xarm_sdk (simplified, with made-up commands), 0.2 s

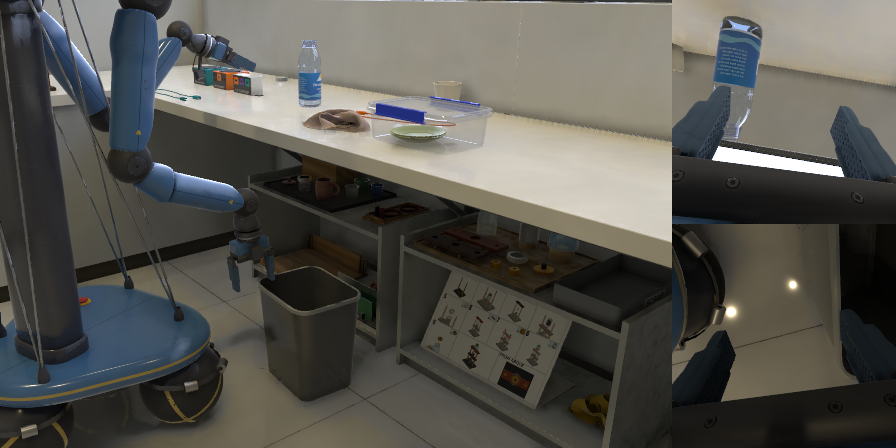R 292 -307 363, 7 -3 -100, 91 -41 8, 94. L 661 -8 883, 81 -39 -44, 44 90 0, 90. Base. Camera -976 -1330 1091, 81 49 -33, 52 -86 0
right.set_servo_cartesian([292.0, -306.6, 363.2, 175.7, -0.1, 65.6])
right.set_gripper_position(847)
left.set_servo_cartesian([661.1, -7.7, 883.3, 180.0, 63.9, 154.0])
left.set_gripper_position(811)
base.move(0.0, 0.0, 0.0)

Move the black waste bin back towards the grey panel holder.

finish()
